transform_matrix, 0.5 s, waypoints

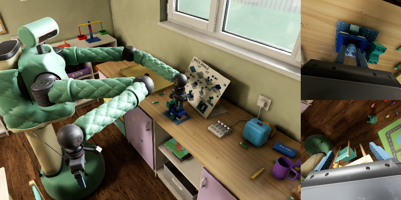R 259 -764 958, 0 0 -100, 0 -100 0, 110. L 860 -268 804, 0 0 -100, -36 93 0, 30. Camera 420 -1374 1712, 18 79 -58, 97 -24 -3
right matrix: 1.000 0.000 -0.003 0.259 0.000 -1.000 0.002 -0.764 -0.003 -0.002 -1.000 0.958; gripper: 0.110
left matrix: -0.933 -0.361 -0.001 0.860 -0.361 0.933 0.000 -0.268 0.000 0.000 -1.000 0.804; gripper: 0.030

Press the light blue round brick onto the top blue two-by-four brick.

right matrix: 1.000 0.000 -0.002 0.259 0.000 -1.000 0.002 -0.764 -0.002 -0.002 -1.000 0.958
left matrix: -0.933 -0.361 -0.002 0.860 -0.361 0.933 0.000 -0.269 0.002 0.001 -1.000 0.802; gripper: 0.043
